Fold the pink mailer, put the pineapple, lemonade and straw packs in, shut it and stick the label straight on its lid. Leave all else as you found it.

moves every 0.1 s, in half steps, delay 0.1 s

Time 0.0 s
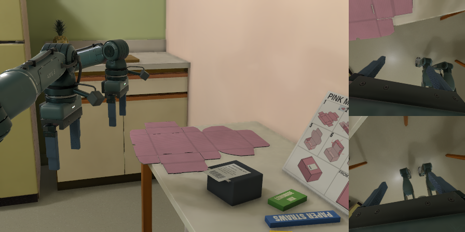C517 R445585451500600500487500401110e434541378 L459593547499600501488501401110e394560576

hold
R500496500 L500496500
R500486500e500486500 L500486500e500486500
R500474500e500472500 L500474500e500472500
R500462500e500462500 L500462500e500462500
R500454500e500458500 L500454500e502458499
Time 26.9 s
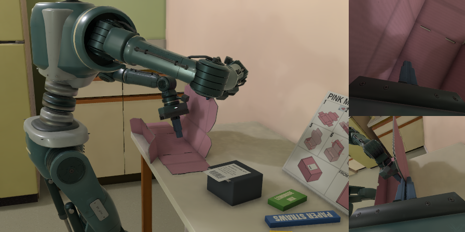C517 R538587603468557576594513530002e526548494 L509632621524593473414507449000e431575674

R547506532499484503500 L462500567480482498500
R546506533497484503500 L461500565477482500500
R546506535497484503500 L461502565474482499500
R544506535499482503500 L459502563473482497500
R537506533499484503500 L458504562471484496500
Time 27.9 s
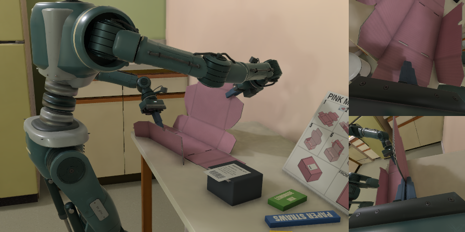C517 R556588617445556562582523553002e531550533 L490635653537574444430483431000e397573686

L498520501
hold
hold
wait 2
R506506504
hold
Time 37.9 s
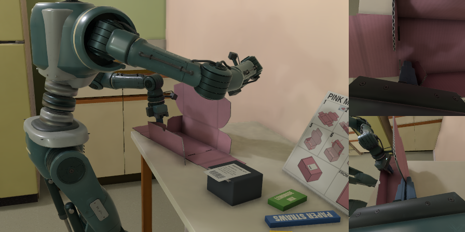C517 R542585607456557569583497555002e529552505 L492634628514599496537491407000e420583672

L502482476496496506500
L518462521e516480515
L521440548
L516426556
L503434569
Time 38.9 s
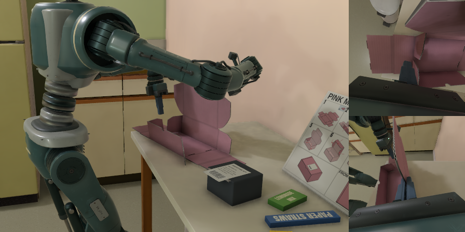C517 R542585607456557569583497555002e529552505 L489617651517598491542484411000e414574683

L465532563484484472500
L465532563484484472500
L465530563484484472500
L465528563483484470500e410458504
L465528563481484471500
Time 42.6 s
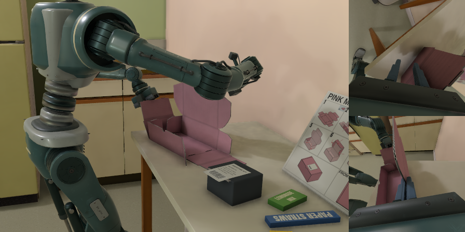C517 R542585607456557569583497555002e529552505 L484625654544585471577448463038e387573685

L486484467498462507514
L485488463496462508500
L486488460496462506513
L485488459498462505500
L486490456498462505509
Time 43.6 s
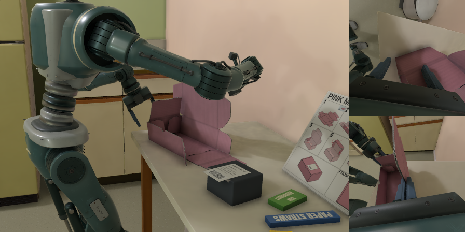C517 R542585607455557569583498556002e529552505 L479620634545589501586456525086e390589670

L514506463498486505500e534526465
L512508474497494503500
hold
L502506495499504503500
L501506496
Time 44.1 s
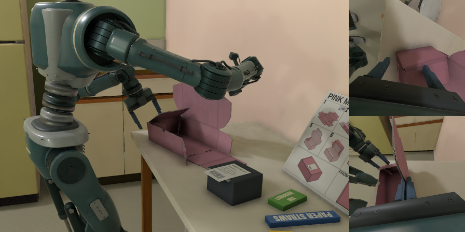C517 R543585607455557569583497556002e529552505 L481620628544590505583458536087e396594663

hold
R494512502 L502506495499504503488
R485514495498504501500 L509506495
R476514487500504500500 L513506493499502503483
R480516490498502501500 L513506495
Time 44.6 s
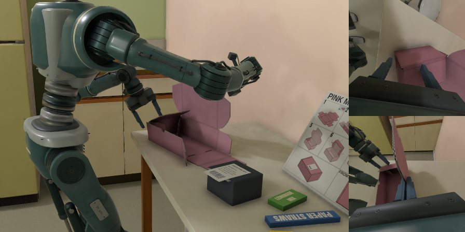C517 R541585606456557570583496555002e528552504 L482619628544590505583458536071e398595662

L513504500498506501488
L513502506498508501500
R492516503 L512502504499510498500
L510504503500518494500
L506508498499526490500
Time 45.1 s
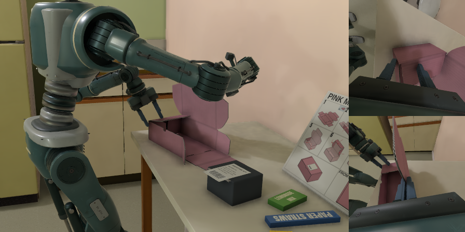C517 R540585605458557571584495554002e527552501 L485619628545589503584457533055e399594663

L505512496500528487500
L504516499500526489500
L504522501502520493500
L504530501504514499500
L505534502506512500500
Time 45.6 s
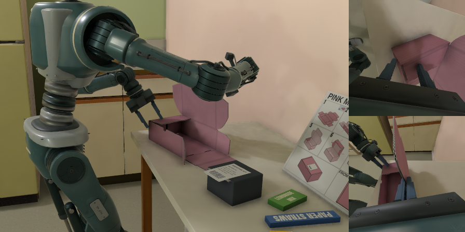C517 R540585605458557571584495554002e527552501 L485621627552585493585449516055e393591667

L505532502506510500500
L501524504
hold
hold
L498516507506510504507e507492513
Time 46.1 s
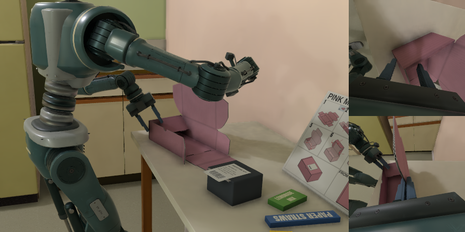C517 R540585605458557571584495554002e527552501 L485624626553585493585448510055e392591667

L495518510513518506515e509488520
L493516515519524506500
L493512515522530507496
L495508515524532508500
L498506513524532508488
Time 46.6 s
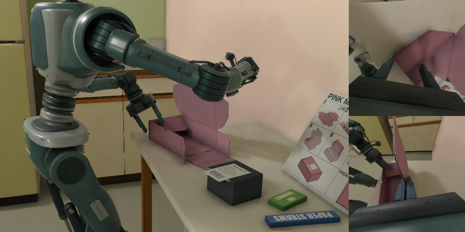C517 R540585605458557571584495554002e527552501 L484625628550587495586450485067e394588671

L501504515524532506500
L503504516524532506496
L505502515524532506500
L507502514524530506486
L510502511522528507500
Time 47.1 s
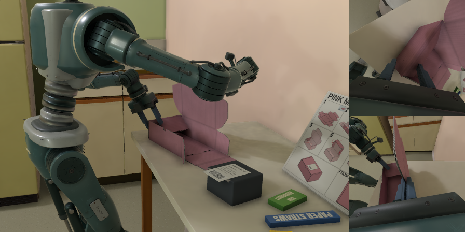C517 R540585605458557571584495554002e527552501 L485624630546589500577460451051e400585675

L512504509520528510483
L513504506520526508500
L518502502517524507500e536488504
L520508502520522508500e540490500
L519518506523520511508
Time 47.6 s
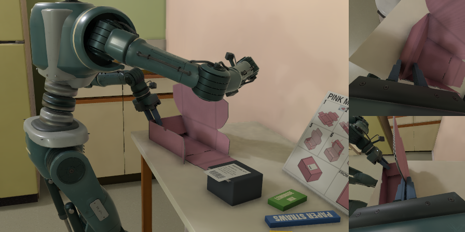C517 R540585605458557571584495554002e527552501 L487624632540591506566476428030e408582677

R498514505 L521528512526518512500
R503514509496498506500 L524534519524516515509
R508514512 L528530526519512512500
R508512512497498503500 L534524530511508507493
R505512509 L538518529505504502500
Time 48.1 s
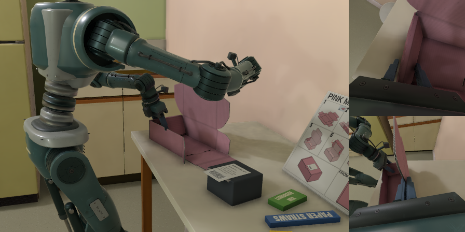C517 R542585606457557570584498554002e528552503 L494630635532593520556498417041e419581674

L537514525503500501492
L525514517500500500500
L516514509499500498490
L505514509500500500490
L499516509500500500490
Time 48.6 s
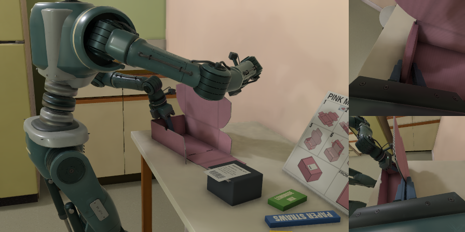C517 R543585607458557570584497553002e528552504 L500632640532593520555500417023e422581674

L498516507501500502490
L500516506501500502490
L503514501500500500493
L504514501500500500494
L505514496500500500495
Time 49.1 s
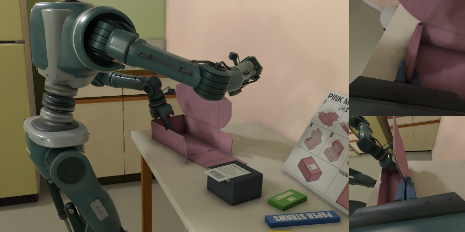C517 R543585607458557570584496554002e528552504 L499633641531593521555500416009e421580674

hold
hold
R503512509493498509500
R514512516487498517500
R525514523485498522500
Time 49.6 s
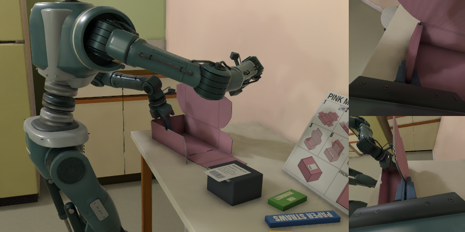C517 R544584607456557569584501554002e529553505 L499633642531593522555501416009e422580674

R530514525483498523500
R527512522484500521500
R521510516487500517514
R516506509490504508500
R518496498493510498500
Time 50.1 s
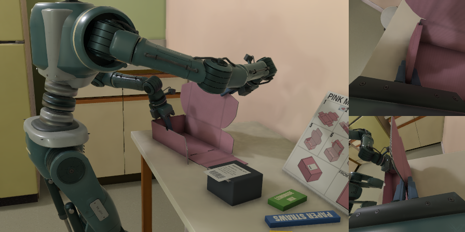C517 R551586612445556562582522552012e531552521 L499633641531593521555501417009e422580674

R532476476495514493500e505476466 L499514498
R548466455497514492500e507470459
R558478441497512492500e502476459
R559502434495512493500
R553538434496514495500
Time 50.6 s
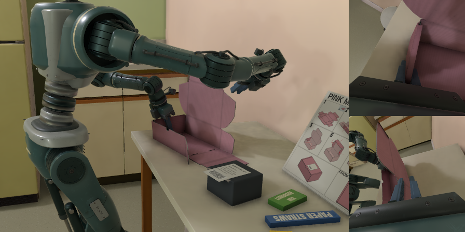C517 R562580601457561566589518542016e532547514 L500633641531593521555501417009e422581674

R544570440495518498484
R528592458491522503500
R512598481488528508500
R501598497488530513500e489528493
R493598505486530515500e492524501
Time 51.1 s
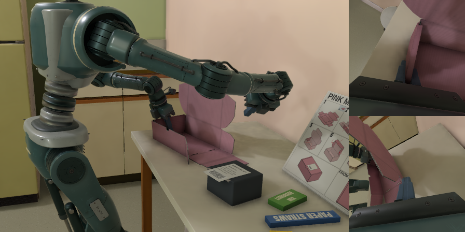C517 R569601590469566569595523521000e529552507 L500633641531593521555501417009e422581674

R490596508486530515500
R487596511486530515500
R479590518488524515500
R469580521491520512500
R461558510489518506500
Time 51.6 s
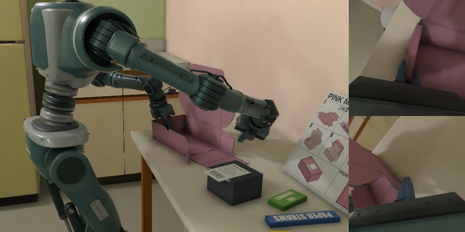C517 R565626593476570568592538493000e526561509 L500633641531593521555501417009e422580674

R452540491487520500500
R444522473483522495500
R435508468482522491500e500452434
R435498483482522491500e505450456
R434496500485522493500
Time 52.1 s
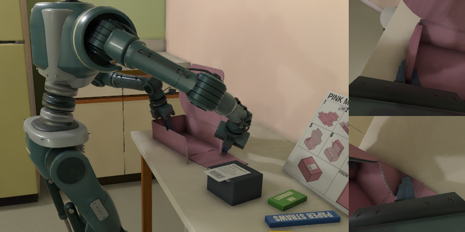C517 R551634589492579561590532470000e524558498 L500633641531593521554501416009e422580674

R439496520485520493500
R445496537482522491500e505512526
R460496555481524490500
R482498568481526490500
R502500571481526490500
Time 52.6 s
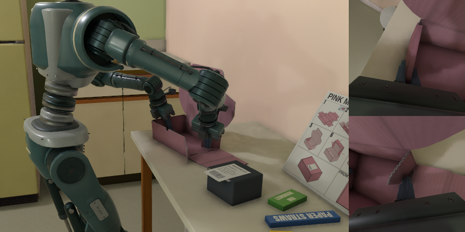C517 R537632598510588547584518448000e526556501 L500633641531593521554501416009e422580674

R512500564484524491500
R514500546487516494500
R510500522494508496500
hold
hold
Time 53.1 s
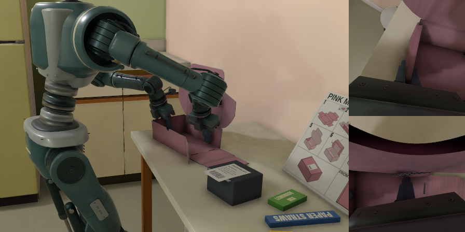C517 R539632609522591535575507435000e527561519 L500633641531593521555501417009e422580674

hold
hold
hold
R500500500
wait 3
R494500470498498501500
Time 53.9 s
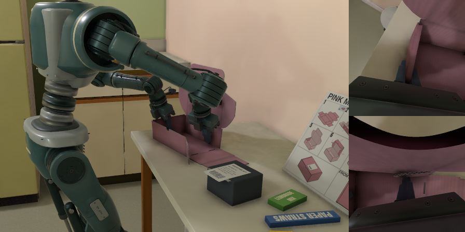C517 R539632609522591535576507435000e527561518 L500633641531593522555501417009e422580674

R484498438498496501500
R480496409498496501500
R485496397496496501500
R499500390496496501500e485462405
R514504391496496501500
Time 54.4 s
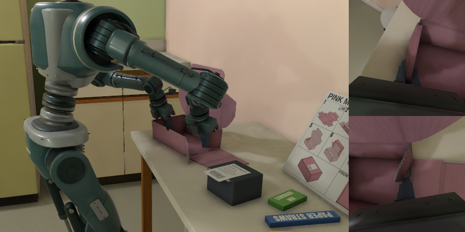C517 R535631591521592534577506437000e525558502 L500633641531593521555501417009e422580674

R523504392495498504500
R515504393495500504500
R484506406494500502500
R449508423494500502500
R426508435494500502500
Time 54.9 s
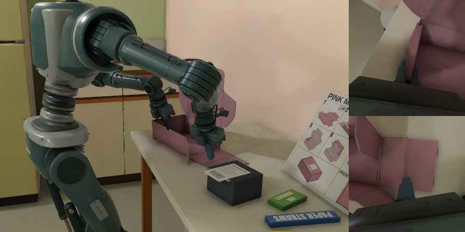C517 R536632563519593531578505438000e518547480 L500633641531593522555501417009e422580674

R420508448496500501500
R420508471496500501500
R423508498496500501500
R436508534e518534534
R458506562
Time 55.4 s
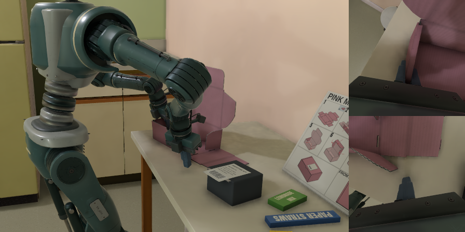C517 R514634552518595527578503438000e511547472 L500633641531593521555501417009e422580674

R500502566499500503500
R538502554497502503500
R564502543496504506500
R574502540494504506500
R566498549493504509500
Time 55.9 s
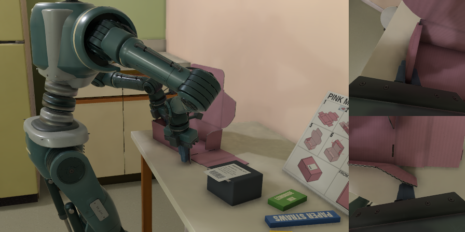C517 R517635567516596525577504437000e519554485 L500633641531593521555501417009e422581674

R549496561493506511500
R522494573493508511500
R497494580491508512500e524516587
R466494572491508512500e519516582
R445496555491508512500e510518569
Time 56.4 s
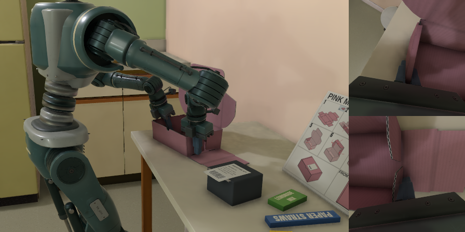C517 R527633584507598518573507432000e526557503 L500633641531593521556501417009e422580674

R431500533491508512500
R438498516493506511500
R477486508
R524468508
R553444505
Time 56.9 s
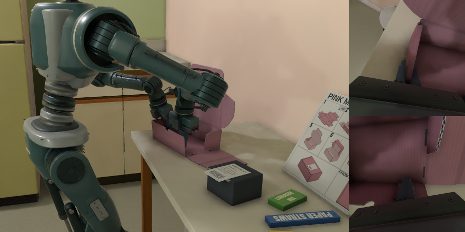C517 R514632592499599512568509427000e528560515 L500633641531593521554500416009e422580674

R560430496
R563434480
R566450464498500501500
R570478447
R575504435497500499500e492478448
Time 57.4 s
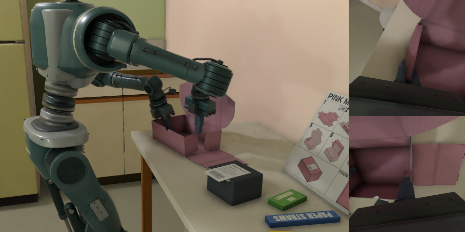C517 R529616589498599512568510427000e530551508 L500633641531593521554501416009e422581674

R568528427496500499500e490486453
R563538427493500498500e488494460
R558546424491500499500e488500466
R558544424491500499500
R556544425491500499500
